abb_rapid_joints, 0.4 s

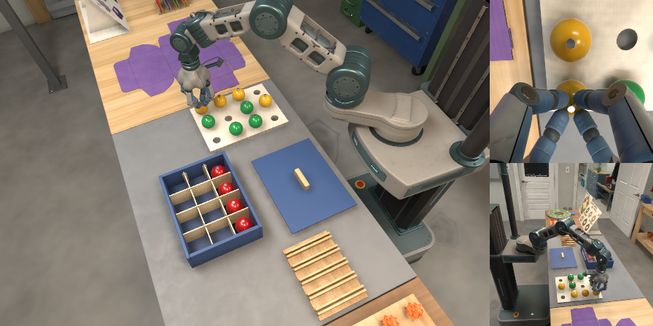R joints 38 -1 48 71 0 61 -86, 578 -397 69, 0 0 -100, 65 76 0, 16, tips 0 -17 157, 17 0 158, 0 17 158, -17 0 158. Torso joints 581. Base. Camera 662 509 931, -14 -56 -82, -94 33 -7
MoveAbsJ [38.4,-1.1,48.2,71.3,-0.2,60.6,-86.5], vmax, fine, tool0;
g_MoveTo 15.5;
Set_thumb [0.0,-17.2,157.2];
Set_index [17.1,0.0,157.9];
Set_middle [0.0,17.3,157.7];
Set_ring [-17.4,0.0,157.5];
Set_torso [580.6];
Set_base [0.0,0.0,0.0];

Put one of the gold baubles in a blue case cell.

MoveAbsJ [38.4,-1.1,48.3,71.1,-0.2,60.7,-86.5], vmax, fine, tool0;
g_MoveTo 0.0;
Set_thumb [0.0,-12.8,157.0];
Set_index [9.9,0.0,156.7];
Set_middle [0.0,10.0,157.3];
Set_ring [-11.7,0.0,156.7];
